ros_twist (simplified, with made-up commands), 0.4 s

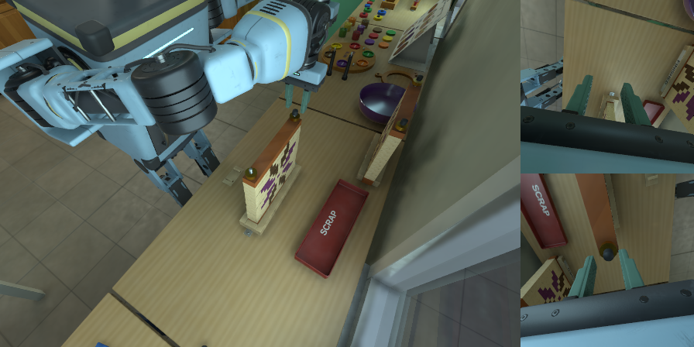R 406 118 318, -1 1 -100, -100 0 1, 34. L 329 390 344, 0 0 -100, 100 0 0, 42. Base. Camera 600 -377 733, -31 49 -81, 86 51 -2

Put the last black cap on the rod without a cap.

right_twist: {linear: {x: 0.112, y: -0.168, z: 0.016}, angular: {x: 0.00, y: 0.00, z: 0.00}}
right_gripper: {position: 0.034}
left_twist: {linear: {x: 0.000, y: 0.000, z: 0.000}, angular: {x: 0.00, y: 0.00, z: 0.00}}
left_gripper: {position: 0.042}
cmd_vel: {linear: {x: 0.000, y: 0.000}, angular: {z: 0.000}}
